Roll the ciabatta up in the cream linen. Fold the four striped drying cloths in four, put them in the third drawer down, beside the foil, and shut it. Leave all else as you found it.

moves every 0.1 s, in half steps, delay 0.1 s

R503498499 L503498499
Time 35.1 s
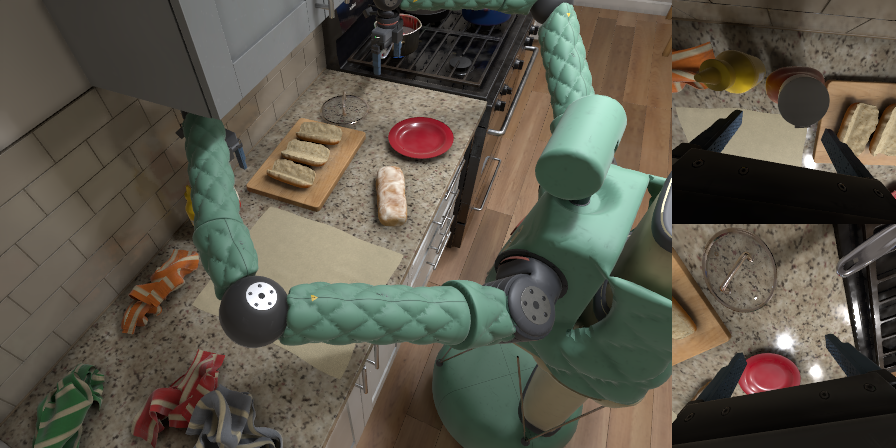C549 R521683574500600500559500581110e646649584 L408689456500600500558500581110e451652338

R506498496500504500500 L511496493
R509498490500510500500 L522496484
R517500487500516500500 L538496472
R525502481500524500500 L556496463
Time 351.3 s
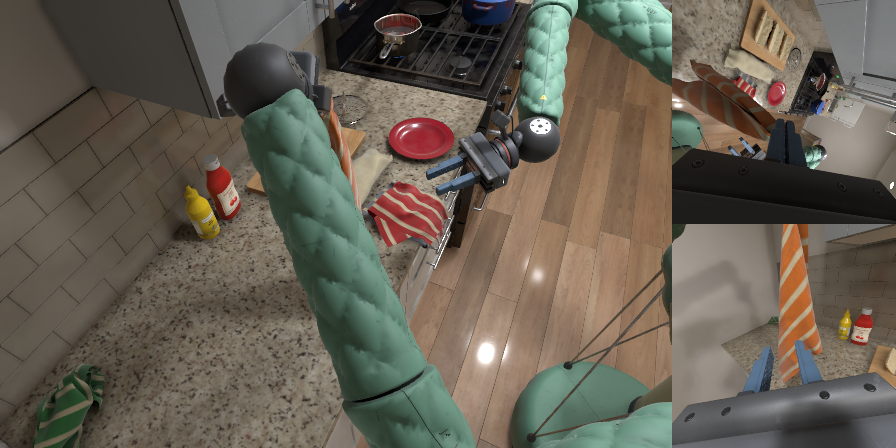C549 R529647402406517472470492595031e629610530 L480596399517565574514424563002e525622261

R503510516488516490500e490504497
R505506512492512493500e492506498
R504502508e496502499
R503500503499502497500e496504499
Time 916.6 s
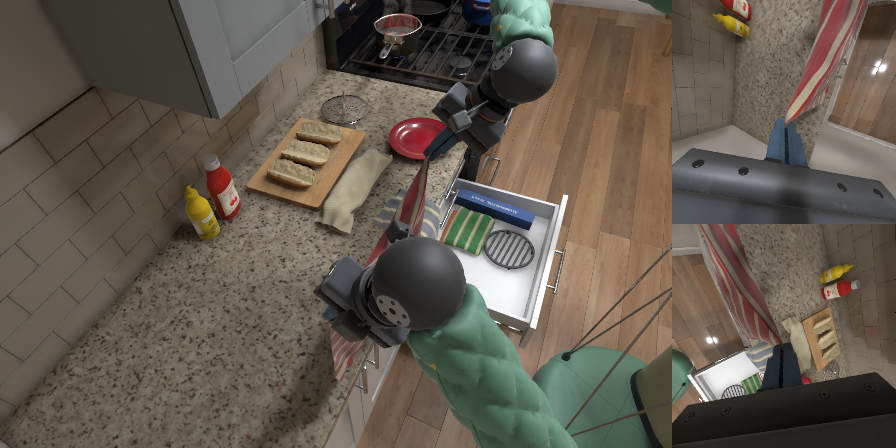C549 R527630403448583519430446546002e592569513 L483630324455584531573554459002e581667248

hold
hold
hold
hold
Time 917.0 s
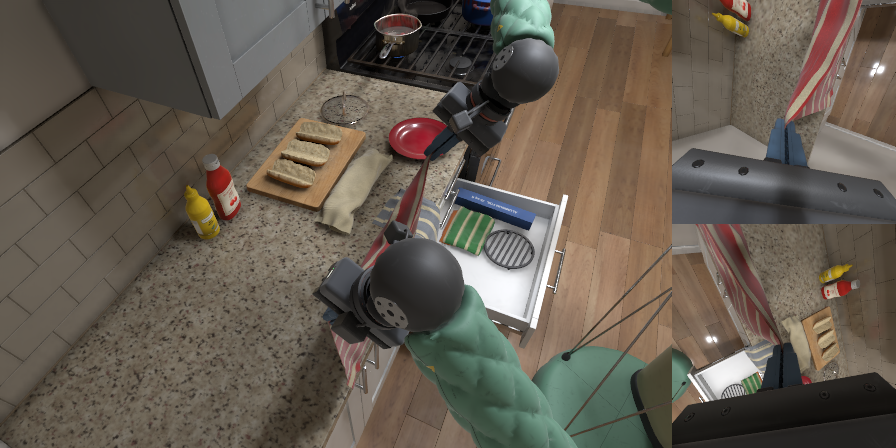C549 R527630403448583519430446546002e592569513 L483630324455584531574554459002e581667248

hold
hold
hold
R503498503
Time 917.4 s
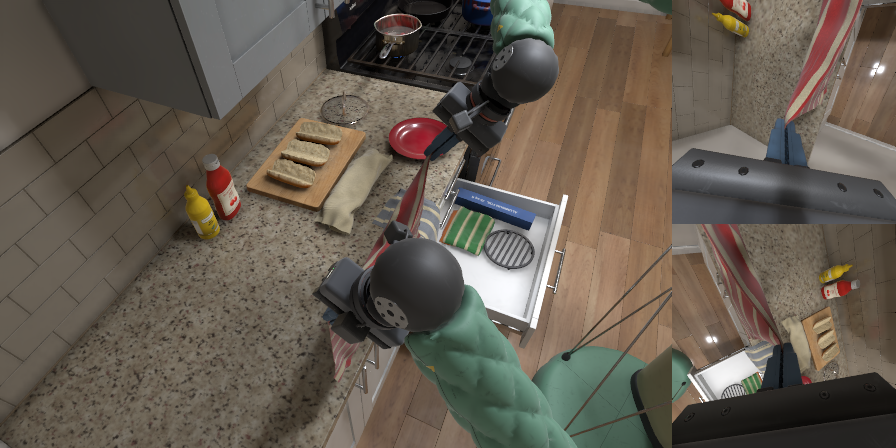C549 R527630403448583519430446546002e592569513 L483630324455584531574554459002e581667248

hold
hold
hold
hold
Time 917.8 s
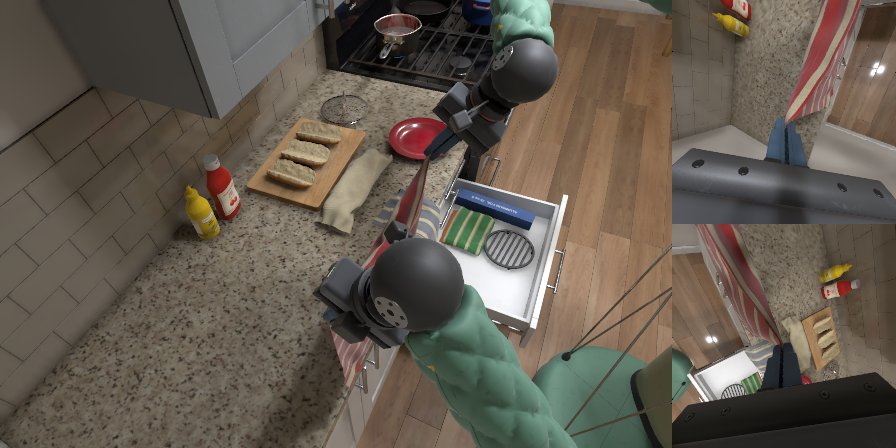C549 R527630404448583519430446546002e592569513 L483630324455584531574554459002e581667248

hold
hold
hold
hold
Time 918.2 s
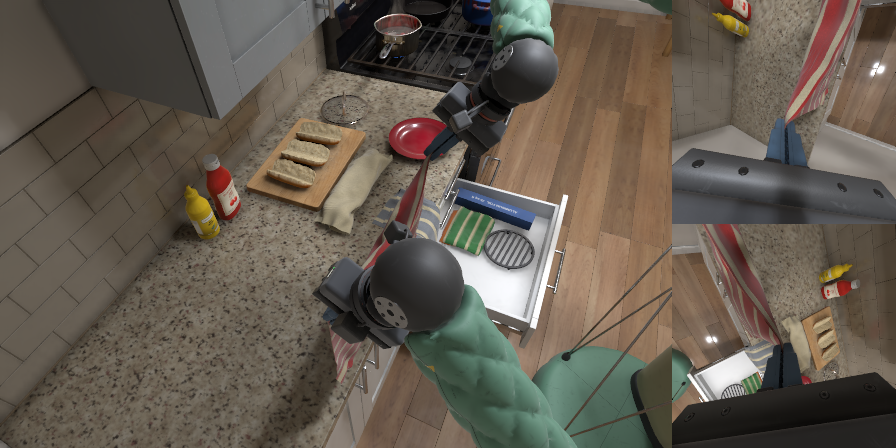C549 R527630404448583519430446546002e592569513 L483630324455584531574554459002e581667248

hold
hold
hold
hold
